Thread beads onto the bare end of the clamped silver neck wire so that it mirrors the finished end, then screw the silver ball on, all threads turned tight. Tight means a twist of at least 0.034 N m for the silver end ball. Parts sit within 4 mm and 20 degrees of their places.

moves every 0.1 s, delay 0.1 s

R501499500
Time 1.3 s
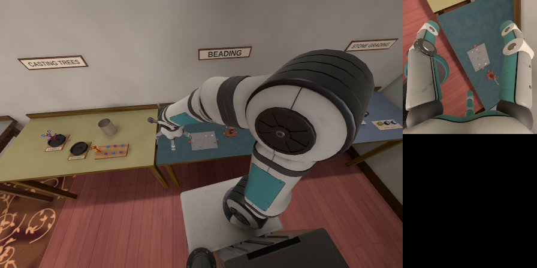C554 R464650360486590541593497537158t500410647i585472647m553573647r447573647l415472647e529529281

Ri502499499l498499499
Ri510497495l490497495
Ri519494489l481494489
R502499499i518494489l482494489
Ri516495489l484495489
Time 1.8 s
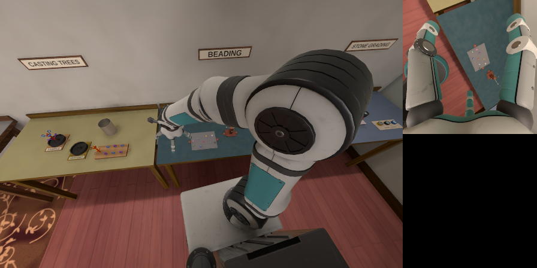C554 R464650360487590541593497537158t500410647i598468640m553573647r447573647l402468640e529529281

Ri512496491l488496491
hold
hold
R501500500
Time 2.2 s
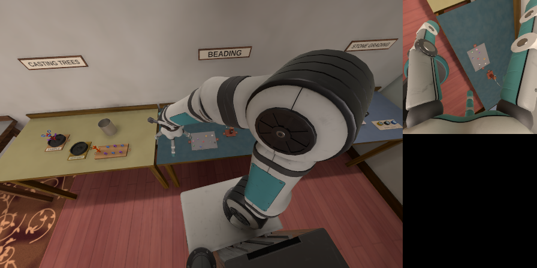C554 R464650360487590541593497537158t500410647i612463630m553573647r447573647l388463630e530529280

R503503502500498499500t500504500m498497500r502497500
R505507504499497497500t500507500m496494500r504494500
R508512507498494495500t500510500m494492500r506492500
R511518510497491493500t500510500m494492500r506492500
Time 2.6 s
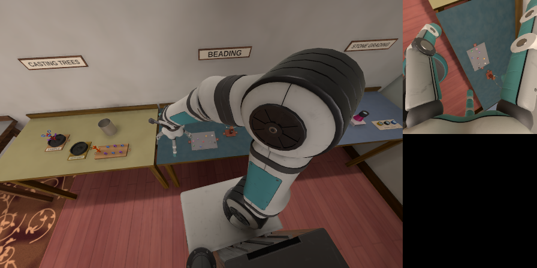C554 R465653362488591539591495540153t500416647i613463629m550568647r450568647l387463629e528529282

R514525514496490492500t500509500m494492500r506492500
R517531517495491492500t500507500m494491500r506491500
R518534519494491492500t500505500m494491500r506491500
R518534519494491493500t500505500m494491500r506491500
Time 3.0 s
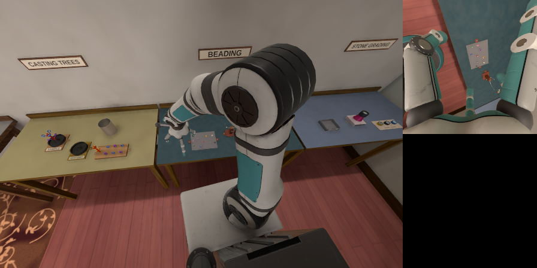C554 R471665368494595531584488553128t500427647i613463629m542558647r458558647l387463629e522532292

R519534519494491494500t500506500m493491500r507491500
R519534519494491494500t500507500m493491500r507491500
R519535518495490495500t500508500m493491500r507491500
R519535518495490496500t500508500m493491500r507491500
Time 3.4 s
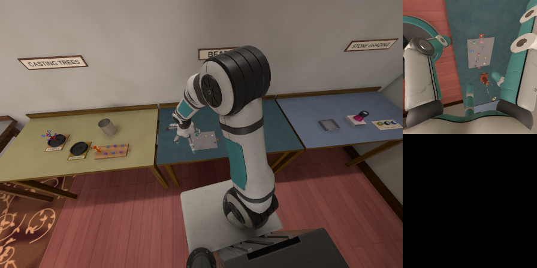C554 R479680376500598522574486566106t500434647i613463629m534547647r466547647l387463629e515539307

R520534518495490496500t500508500m493491500r507491500
R520534519495490497500t500508499m493491497r507491497
R519535518495490498500t500508500m493490493r507490493
R518535517496490499500t500509500m493490490r507490490
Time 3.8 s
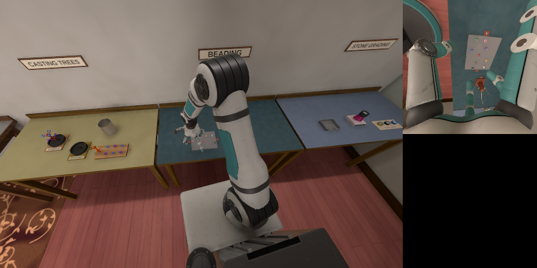C554 R487696384502599513562488577081t500444647i613463629m526536646r474536646l387463629e512549322

R517536516497489499500t500510500m494491488r506491488
R516537516497489499500t500511496m494492492r506492492
R515537514496489499500t500512492m494492496r506492496
R513537512497488500500t500511489m494492499r506492499
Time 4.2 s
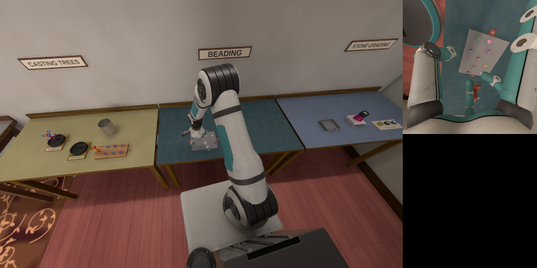C554 R493713391502600508548492587054t500457645i613463629m518525633r482525633l387463629e512561336

R510535509498486501500t500510490m497495500r503495500
R507533505498486501500t500510493m498496499r502496499
R504529502498487501500t500509497
R502526501498488501500t500507499
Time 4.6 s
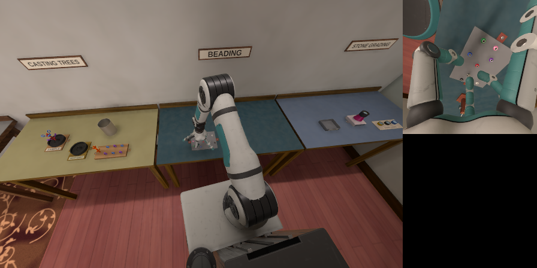C554 R497728394500600503530497595034t500471633i613463629m514519633r486519633l387463629e513574345

R502523500498491500500t500506500
R502520499499495500500t500501498i499500501m497496498r503496498l501500501
R501515499t500502500i500500499m499500500r501500500l500500499
R500512499500500500500
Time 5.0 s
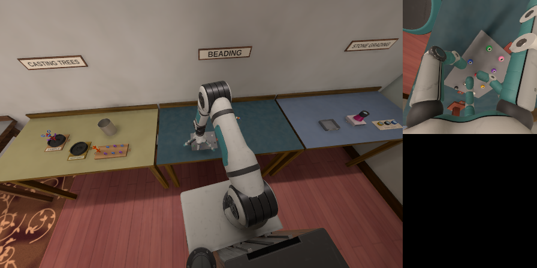C554 R497738395500600501519499598027t500476632i612463630m512516632r488516632l388463630e512584350

R501508499m501502501r499502501
R501505500i504499497l496499497
Ri504499496l496499496
hold
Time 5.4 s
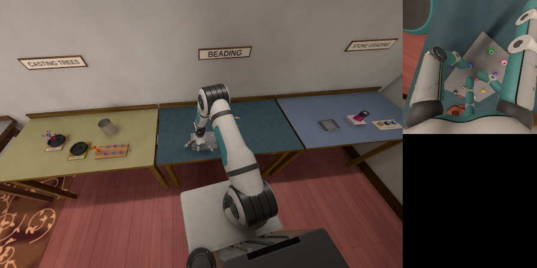C554 R497742395500600500519500598028t500478633i611464631m513518632r487518632l389464631e512588351

Ri501500499l499500499
hold
R501499499
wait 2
R502498499
hold
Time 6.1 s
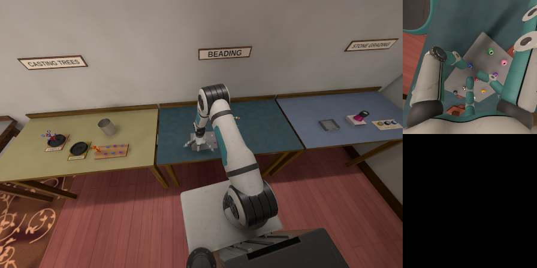C554 R497742395500600501519499598028t500478633i613463629m513518632r487518632l387463629e512588351

hold
hold
R502504500
R504508502499500500500
R504512503
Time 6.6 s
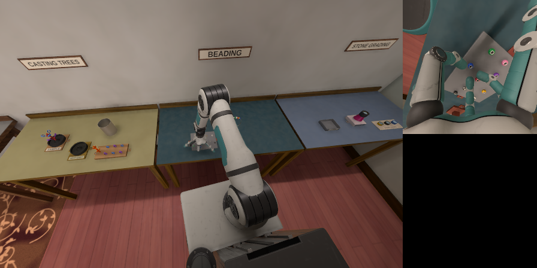C554 R498743395500600500519500598028t500478633i613463629m513518632r487518632l387463629e512588351

R504514502
R503514500
R501511499
R500506500
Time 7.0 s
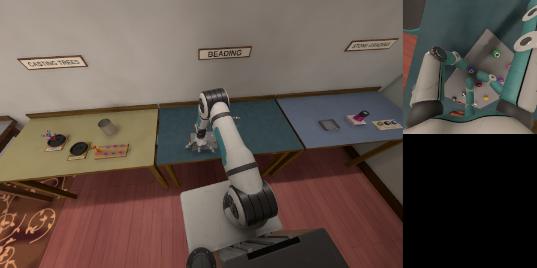C554 R499749396500600499519501598028t500478633i613463629m513518632r487518632l387463629e512594353

R501503499
R501501499
R501501499
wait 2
Rt500503500m498497500r502497500
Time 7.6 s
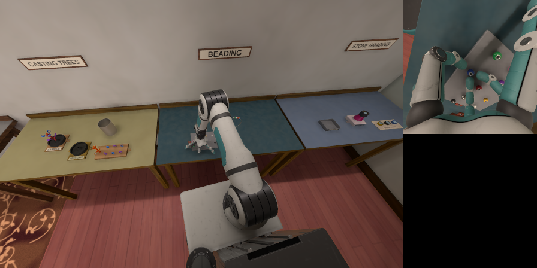C554 R498750396500600500519500598028t500478632i613463629m513518632r487518632l387463629e512596354

R501500499t500505500m497496500r503496500
hold
Rt500504500m497496500r503496500
Rt500504500m497496500r503496500
Rt500504500
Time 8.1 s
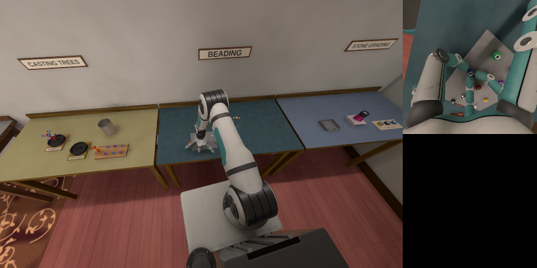C554 R498750396500600500519500598019t500483632i613463629m510514632r490514632l387463629e512596354

Rt500504500m497496500r503496500
Rt500504500m497496500r503496500
Rt500500499m500500499r500500499
Rt500503497i498501502m499498497r501498497l502501502
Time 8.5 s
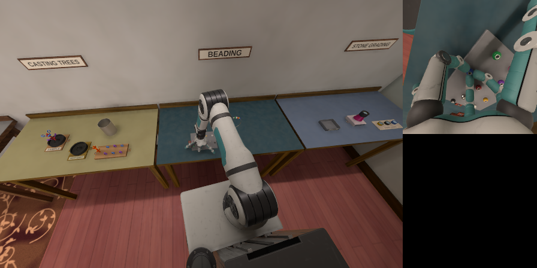C554 R498750396500600500519500598011t500487633i613463629m508511633r492511633l387463629e512595354

Rt500506495i494502505m497496495r503496495l506502505
Rt500507495m496494496r504494496
Ri494502505l506502505
R501498499i494502505l506502505
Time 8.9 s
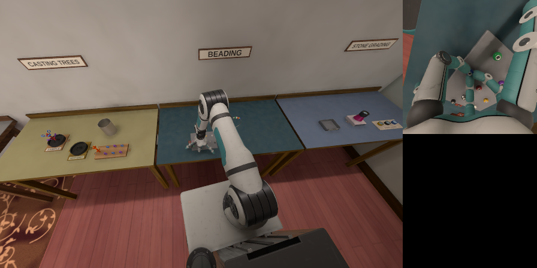C554 R498750396500600500519500598009t500488631i609465633m508510631r493510631l391465633e512596354

R501493500i494502505l506502505
R501486500i494502504m496496496l506502504
R502474500i494502504l506502504
R505463502i493502504l507502504
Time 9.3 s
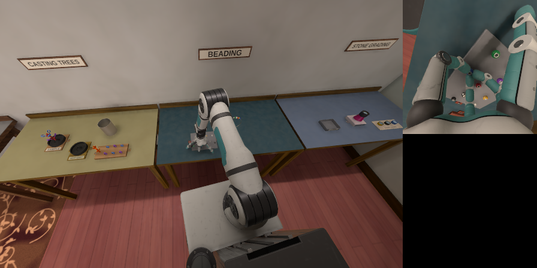C554 R498748396500600500519500598008t500488631i602467638m508510632r493510632l398467638e512593353

R515458508i493502504l507502504
R526459516i493502504l507502504
R535464523i493502504l507502504
R540471526
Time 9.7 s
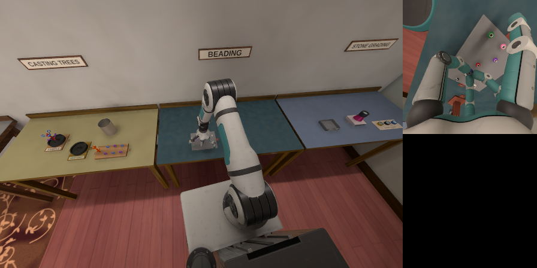C554 R504731400500600500519500598008t500488631i594470643m507510631r493510632l406470643e518580350

R542474527
R542475528
R542475527
R541476527
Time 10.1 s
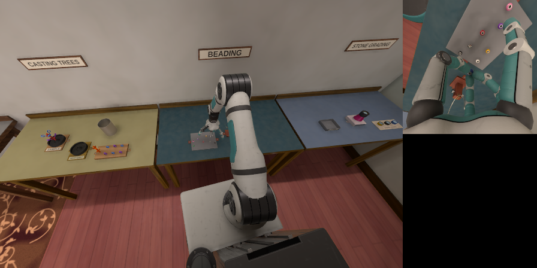C554 R521719412500600500519500598008t500488631i590471645m507510631r493510632l411471645e529576350

R540478527
R538483525
R532491521
R526498516
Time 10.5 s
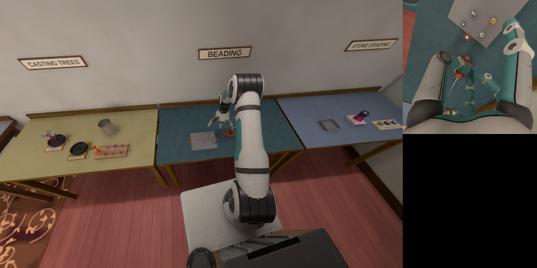C554 R538710423500600499519501598008t500488631i589471645m507510631r493510632l411471645e538576350

R518502511
R511502506
R505501502
hold
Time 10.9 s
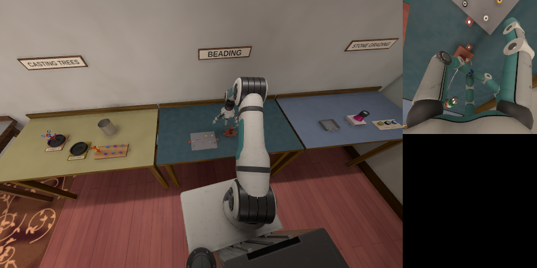C554 R547711429500600499519501598008t500488631i589471645m507510631r493510632l411471645e542581352

hold
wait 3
R499499500
hold
hold
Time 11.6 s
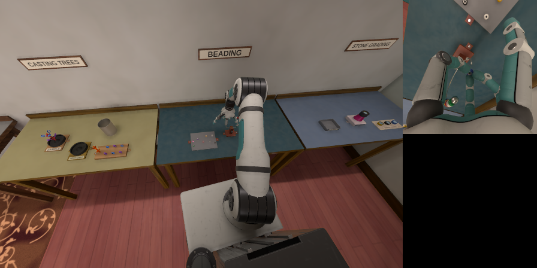C554 R547711429500600500519500598008t500488631i589471645m507510631r493510632l411471645e542581353

hold
hold
R500501499
R499505499
R499508500
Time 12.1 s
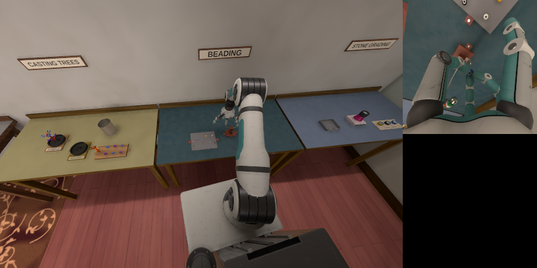C554 R547711430500600500519500598008t500488631i589471645m507510631r493510632l411471645e542581353

R499510500
R500510499
R500508499
R500507499
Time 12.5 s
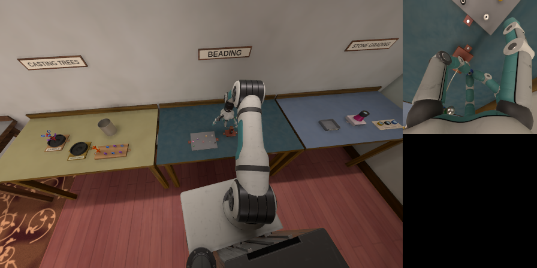C554 R546716430500600499519501598008t500488631i589471645m507510631r493510632l411471645e542584354

R500506499
R500506499
R500505499t500505497r504495495
R501504499
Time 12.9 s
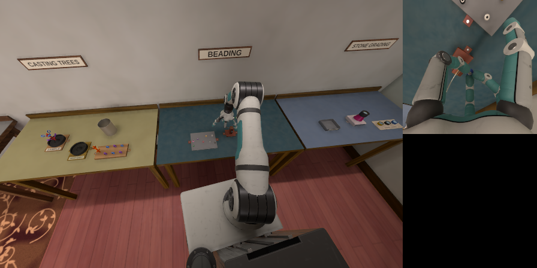C554 R546719430500600500519500598008t500488631i589471645m507510631r493510632l411471645e542587355

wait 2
R500499499
hold
Rt500504497m497497497r502496497
Rt500501499m499499499r501499499
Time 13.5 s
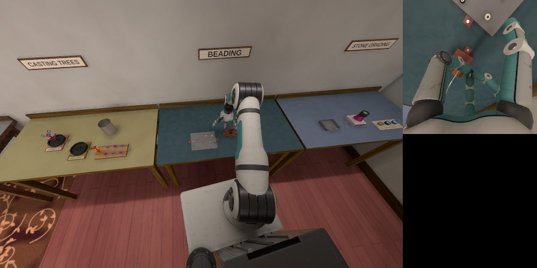C554 R546720430500600500519500598008t500488632i589471645m507510631r493510631l411471645e542588355

Rt500499500m500501500r500501500
Rr500501500
Rt500499500m501501500r500501500
Rr499501499
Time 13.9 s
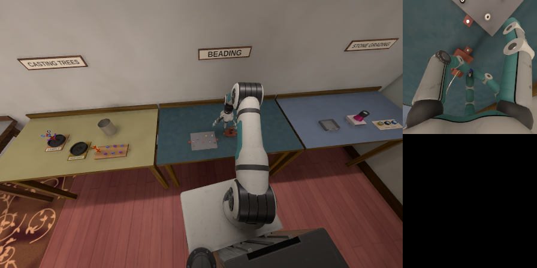C554 R546720430500600500519500598011t500486632i589471645m508511632r492511632l411471645e542588355

Rt500497499m502502499r498502499
Rt500494500i508497496m503504500r496504500l492497496
Ri513496492m503505500r497504501l487496492
Ri516495489m502504501l487496492
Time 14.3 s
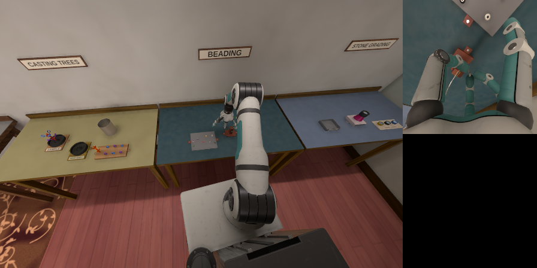C554 R546720430500600500519500598017t500483632i591470645m510513631r491513631l409471645e542588355

Ri515495489r499502501l488496491
Rl488496491
R500498499i507498494l491497492
R500493499i504499497l494498495
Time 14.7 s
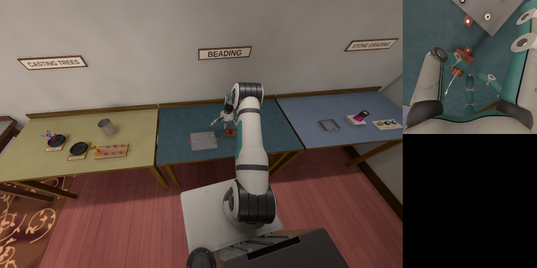C554 R546720430500600500519500598024t500480632i609465633m512516632r489516632l394465635e542588355

R499488499
R496480498l497499497
R490477496
R476491494
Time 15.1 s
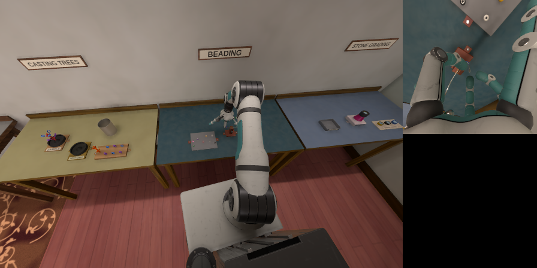C554 R545715429500600500519500598024t500480632i613464629m512516632r488516632l389464631e542584354

R462512491
R456525490
R457528490
R459529490
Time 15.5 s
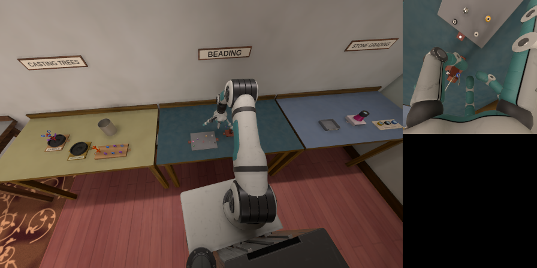C554 R531718427500600499519500598024t500480632i613464629m512516632r488516632l389464631e534584354

R461529490
R466530491
R473530493
R484528496
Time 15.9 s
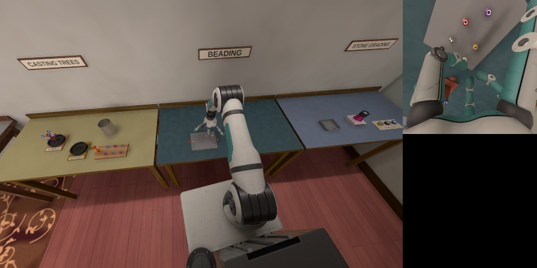C554 R515731423500600499519501598024t500480632i613464629m512516632r488516632l389464631e525592356

R493524498
R499517499
R501510499
R501504499
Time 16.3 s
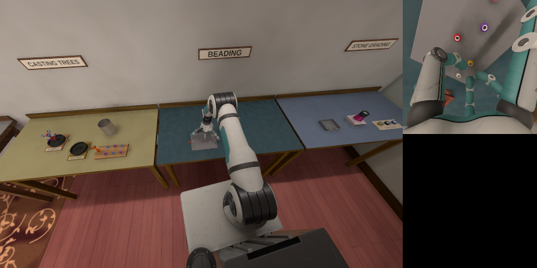C554 R510742422500600499519501598024t500480632i613464629m512516632r488516632l389464631e522601357

hold
hold
R501499499
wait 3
R502499499
hold
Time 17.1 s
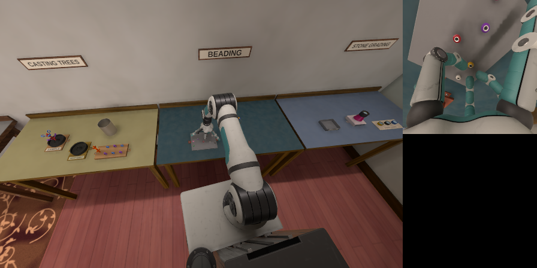C554 R510743422500600500519500598024t500480632i613464629m512516632r488516632l389464631e522602358

hold
hold
R500503500
R500507500
R500510499
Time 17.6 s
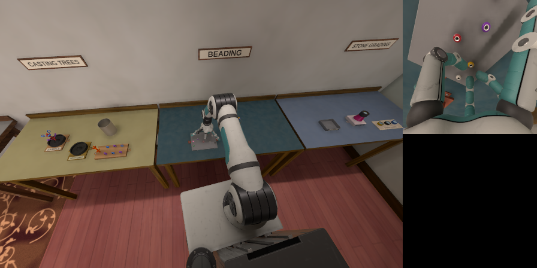C554 R510744422500600500519500598024t500480632i613464629m512516632r488516632l389464631e522603358

R501511499
R501510499
R501508499
R501505499
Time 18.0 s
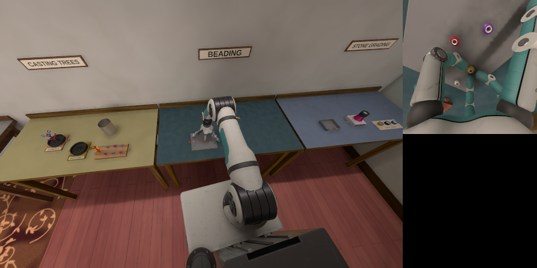C554 R510749422500600499519500598024t500480632i613464629m512516632r488516632l389464631e522607358

R501502500
hold
R500500499
Rr499501501
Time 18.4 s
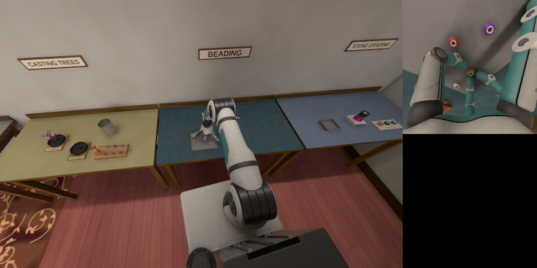C554 R510750422500600500519500598024t500480632i613464629m511516632r488516632l389464631e522609359

Rt500500501m501500501
R501500499t500501501m500499501r501499501
Rt500504501m498496501r503497501
Rt500505500r503496500
Rt500505500m497496500r503496500
Rt500505500m497496500r503496500
Rt500505500m497496500r503496500
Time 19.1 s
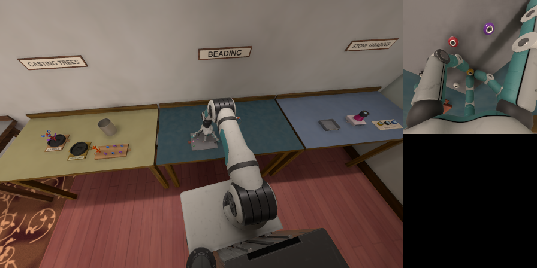C554 R510750422500600500519500598016t500484633i613464629m510513633r491513633l389464631e522608358

Rt500505500m497496500r503496500
Rt500502498m499499498r501499498l499500499
Rt500504496i497501502m497496496r503497496l501500501
Rt500507494i494502505m496494494r504494494l504501503
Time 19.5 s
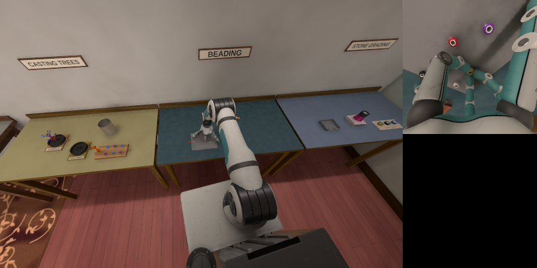C554 R510750422500600500519500598010t500488634i613464629m508511634r492511634l389464631e522608359

Rt500507494i494502505l506502505
Rt500507495i494502505m496494495l507502505
Ri494502505m496494496l506502505
Ri494502505r504495496l506502504
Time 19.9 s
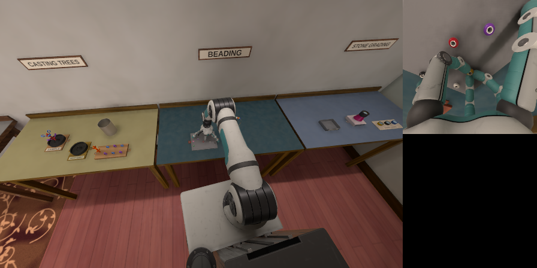C554 R510750422500600500519500598009t500488631i608465633m508511632r492510632l395466636e522609358

Ri494502505l506502504
R501499499
R501495499i494502505l506502504
R501488499
